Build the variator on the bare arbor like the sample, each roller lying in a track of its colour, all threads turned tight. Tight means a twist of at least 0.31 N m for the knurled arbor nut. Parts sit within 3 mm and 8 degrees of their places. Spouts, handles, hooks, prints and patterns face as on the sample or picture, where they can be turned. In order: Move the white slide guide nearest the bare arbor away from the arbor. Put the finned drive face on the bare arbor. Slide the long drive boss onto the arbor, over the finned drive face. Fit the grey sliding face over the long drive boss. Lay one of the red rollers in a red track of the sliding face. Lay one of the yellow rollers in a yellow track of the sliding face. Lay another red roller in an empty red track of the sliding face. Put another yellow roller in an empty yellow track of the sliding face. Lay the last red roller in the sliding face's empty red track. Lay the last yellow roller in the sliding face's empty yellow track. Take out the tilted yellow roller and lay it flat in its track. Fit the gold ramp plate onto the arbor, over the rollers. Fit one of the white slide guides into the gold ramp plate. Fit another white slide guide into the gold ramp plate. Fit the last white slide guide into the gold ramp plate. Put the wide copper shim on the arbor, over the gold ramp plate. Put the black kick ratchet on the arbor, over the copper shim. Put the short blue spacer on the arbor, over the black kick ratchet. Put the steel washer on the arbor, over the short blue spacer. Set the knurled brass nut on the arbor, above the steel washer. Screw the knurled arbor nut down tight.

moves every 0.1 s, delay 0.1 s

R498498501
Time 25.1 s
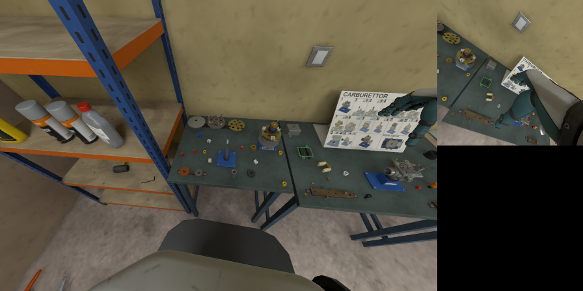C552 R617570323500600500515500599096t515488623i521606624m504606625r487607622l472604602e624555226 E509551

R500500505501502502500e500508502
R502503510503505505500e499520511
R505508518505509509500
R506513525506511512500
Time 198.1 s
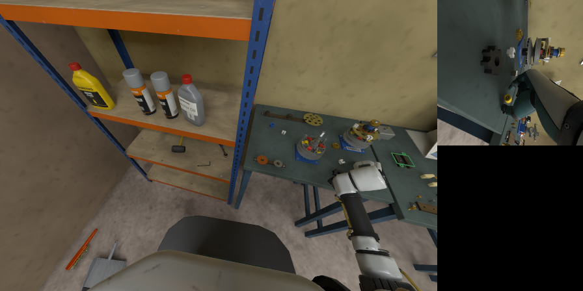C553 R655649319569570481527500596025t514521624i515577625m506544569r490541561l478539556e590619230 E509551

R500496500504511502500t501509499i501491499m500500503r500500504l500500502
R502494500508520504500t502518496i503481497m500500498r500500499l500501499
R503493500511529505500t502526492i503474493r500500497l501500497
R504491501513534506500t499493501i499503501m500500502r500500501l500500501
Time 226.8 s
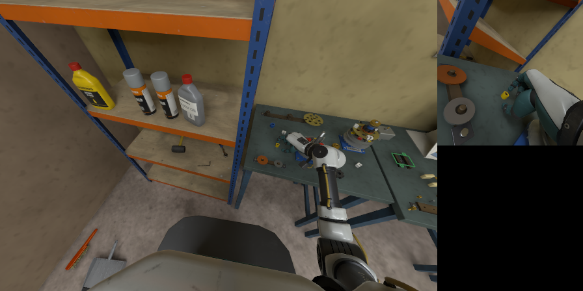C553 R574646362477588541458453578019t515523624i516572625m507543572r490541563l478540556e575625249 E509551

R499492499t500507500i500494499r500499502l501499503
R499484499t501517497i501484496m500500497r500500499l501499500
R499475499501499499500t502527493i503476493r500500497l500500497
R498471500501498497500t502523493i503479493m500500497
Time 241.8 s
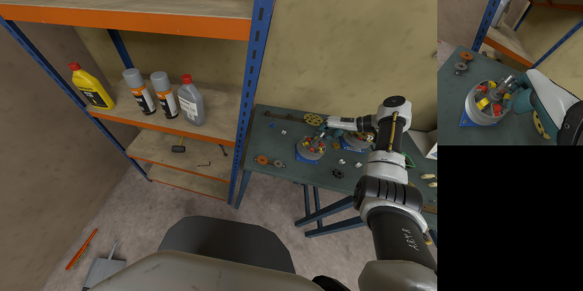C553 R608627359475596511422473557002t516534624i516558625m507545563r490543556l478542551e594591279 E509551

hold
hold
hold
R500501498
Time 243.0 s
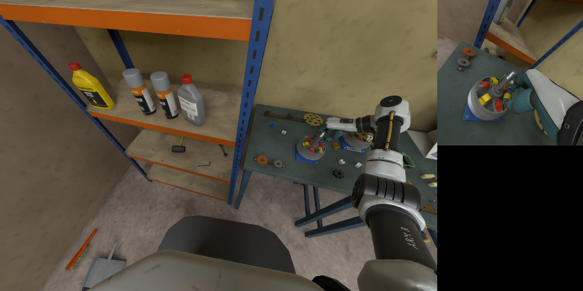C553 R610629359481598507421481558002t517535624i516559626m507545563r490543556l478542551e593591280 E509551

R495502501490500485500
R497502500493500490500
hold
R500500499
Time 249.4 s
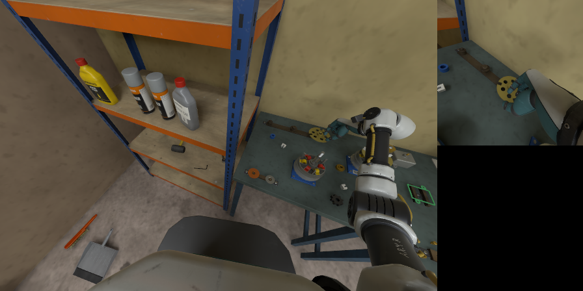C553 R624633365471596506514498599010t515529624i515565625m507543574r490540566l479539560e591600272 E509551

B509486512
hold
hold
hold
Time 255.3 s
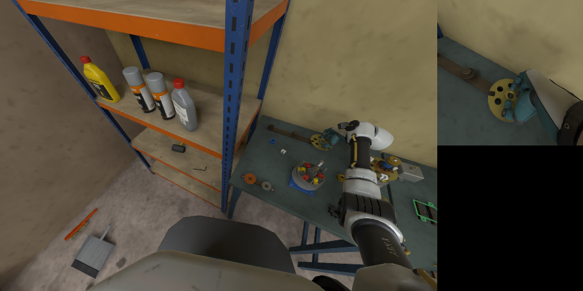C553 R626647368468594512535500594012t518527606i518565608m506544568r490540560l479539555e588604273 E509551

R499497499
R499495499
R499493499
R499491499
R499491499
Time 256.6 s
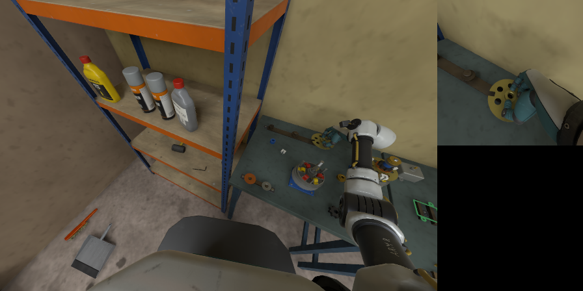C553 R626645368468594512535500594012t518527607i518565608m506544564r490542557l478541552e588604272 E509551

R498487498
R497483497500499500500m500501499l500501500
R496478495500496500500
R491471489501489501500
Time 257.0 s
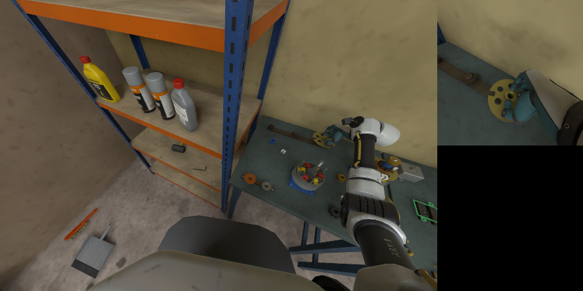C553 R626641367468594512535500594013t518527607i517565608m506545563r490543556l478541551e589603272 E509551

R484465481501481501500
R476461471501474501500
R469459464501470501500
R465459459501468500500
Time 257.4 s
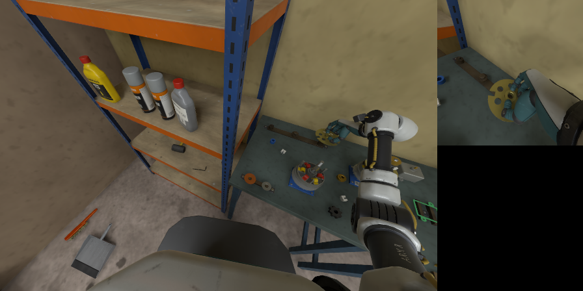C553 R621629361465594506515500599013t518527607i517565608m506545563r490543556l478542551e595602267 E509551

R462460457500468500500
R461463455499468500500
R460466454499468500500
R460471452499467499500
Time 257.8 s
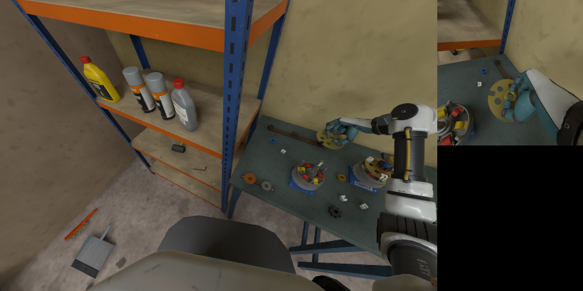C553 R608615346467594492474499597013t518527607i517565608m506545563r490543556l478542551e603599258 E509551

R459477450499467499500
R462486452498469500500
R466495456498473501500
R475503468499480501500
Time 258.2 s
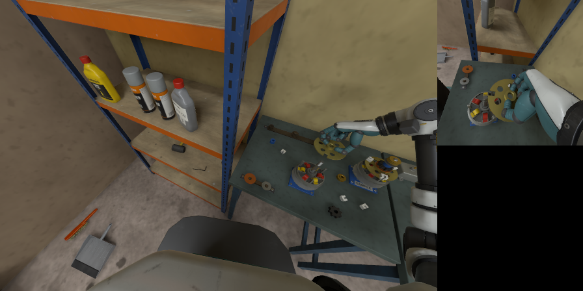C553 R593607327475594479437501578013t518527607i517565608m506545563r490543556l478542551e609595249 E509551

R483509479499487501500
R491509490499493501500
hold
R498500499
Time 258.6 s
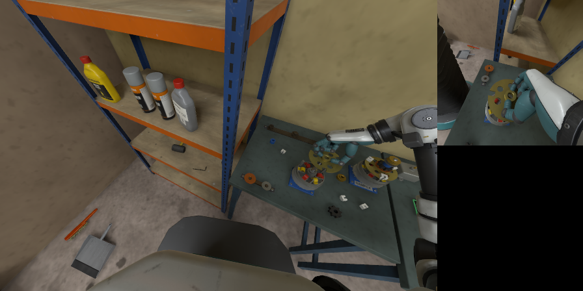C553 R587610318479594473423502564013t518527607i517565608m506545563r490543556l478542551e610595245 E509551

hold
hold
R498502499500499501500
R498505499500498502500t499505498
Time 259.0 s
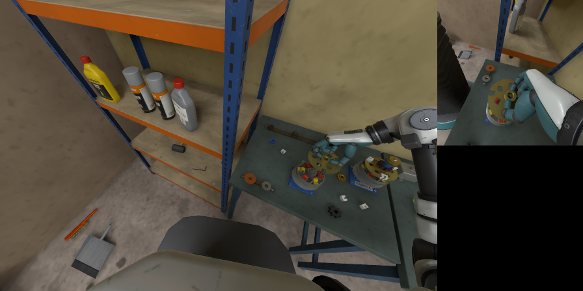C553 R586610318479594472423502563013t518527607i517565608m506545563r490543556l478542551e610596245 E509551

R498509499
R498510500500499501500
R498512500
R499513499
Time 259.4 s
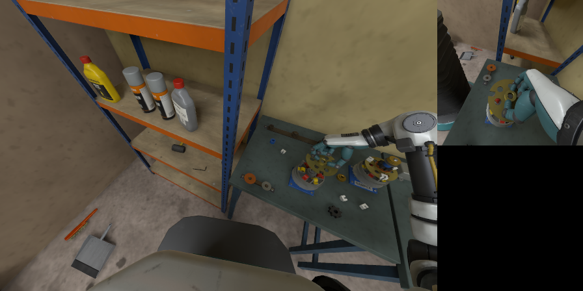C553 R586614318478593472421500562013t517527607i517565608m506545563r490543556l478542551e608597245 E509551

R499515499
R499517499
R499521500
R499523499
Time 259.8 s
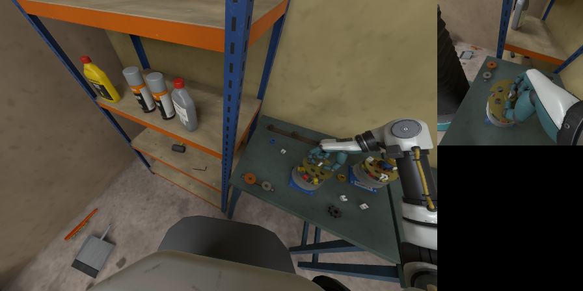C553 R586621318478593472421500562013t517527607i517565608m506545563r490543556l478542551e607600244 E509551

R498519500
R498512499
R499505499
hold
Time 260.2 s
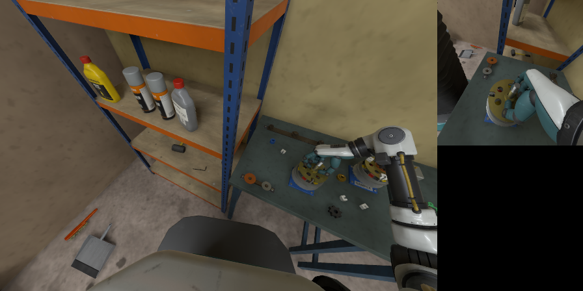C553 R586628317478593472421500562013t517527607i517565608m506545563r490543556l478542551e604604243 E509551

hold
hold
R499498500499502500500
R499498500499503501500
hold
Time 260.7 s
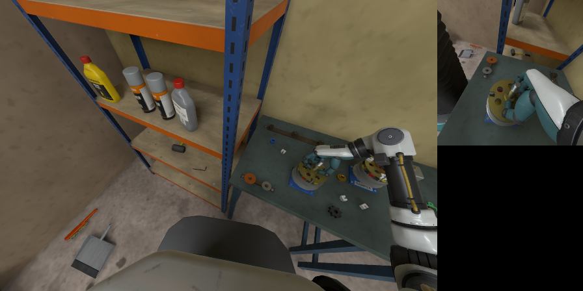C553 R586629318477593471422500563013t517527607i517565608m506545563r490543556l478542551e604604243 E509551

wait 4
R499498500
hold
hold
R499499500499500501500t500503499i501495498
Rt501500500i500499500
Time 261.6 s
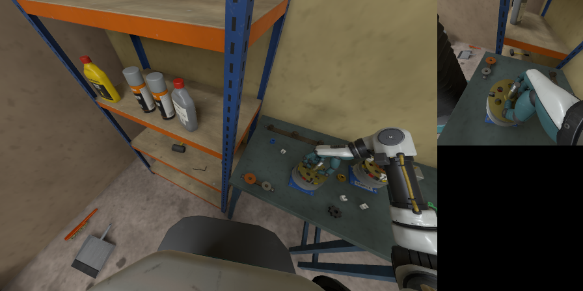C553 R586629318476593471423500564013t517527607i517565608m506545563r490543556l478542551e604604242 E509551

R499499500499500501500t500498500i500502500
R499497500t499495500i499505500
R500493501t498493499i499508499m500499503r500499502l500499501
R502487503501500499500m500499506r500497503l501498505
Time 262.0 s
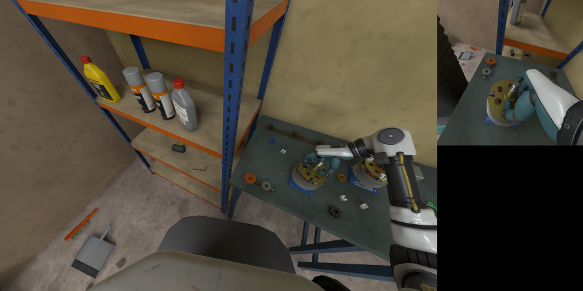C553 R586628318475592470423500564016t517525607i517567609m506545563r490543556l478542551e604604243 E509551

R503484504t500499499i500503499r500498506l500499503
R502485503501500499500m500500506r500499504l501498505
R501490502i500499500m500500505l501499504
Rm500499505r500500502
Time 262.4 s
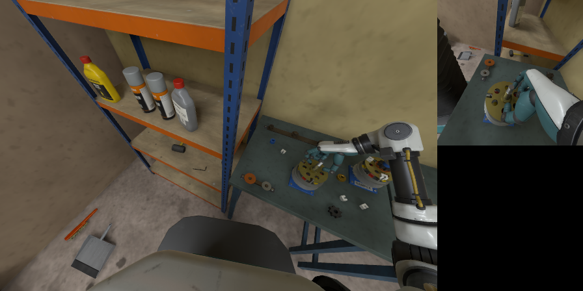C553 R587624319476593471423500564023t516521606i517573608m506544569r490540561l478540555e605602245 E509551

Rr500500502
Rr500500502l500500502
Rm500500501r500500502
R500497503501500499500t500502500i500498499r500500502l500500501
R502496510502500499500t500507499i501493498m500500498r500501500l500500499
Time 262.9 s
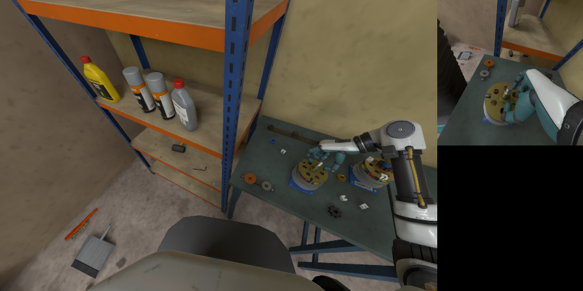C553 R588623320476593471423500564021t517521606i517572608m506543574r490540564l479539559e605602245 E509551

R505497522504499498500t500503500i500497499m500500499r500500501l501500500
R507502534506498497500t501508498i501493498m500500498r500500499l501500498
R508507546509497496500t500499500i500499500m500500501r500500501l501500500
R506511553511497494500t501504499i501495499m500500499r500500499l500500498
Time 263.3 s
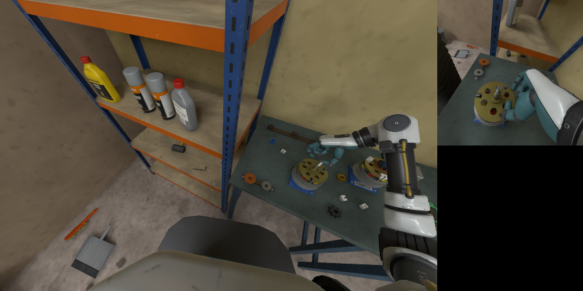C553 R590623327478594475422498563014t517527605i517567606m506543573r490540565l479539559e601604254 E509551

R504515558512497493500t500496502i499504502m500500502r500500501l500500501
R501518558512496491500r500500501
R499518554512496490500
R498515548511497488500
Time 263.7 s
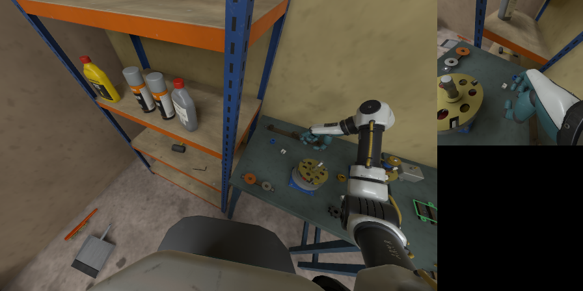C553 R593629348486598488420496559014t517526606i517567607m506543574r490540565l479539559e588604273 E509551

R499512538509498489500
R500507528506499492500
R500504517504499495500
hold
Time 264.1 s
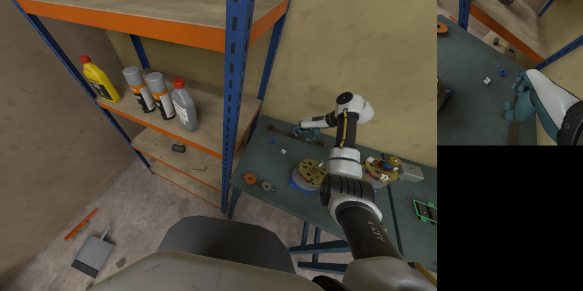C553 R593635364498600498417499556016t517525607i517569608m506543574r490540566l479539559e579599285 E509551

R499499501501500499500
hold
hold
hold
B500501499
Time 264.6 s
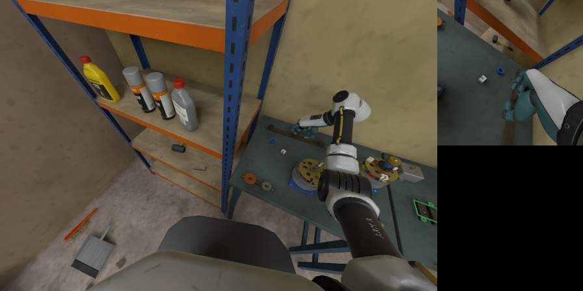C553 R593635367500600500417500556016t517525607i517569608m506543574r490540566l479539559e578598287 E509551

B500508495
B499522487
B499538478
B499551470
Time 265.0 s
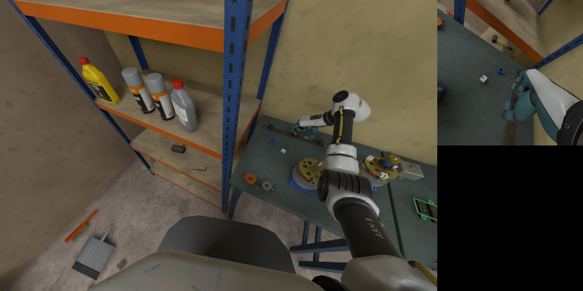C553 R592636367500600500417500556016t517525607i517569608m506543574r490540566l479539559e575598287 E509551

B499558466
B499559465
B499555468
B499545473
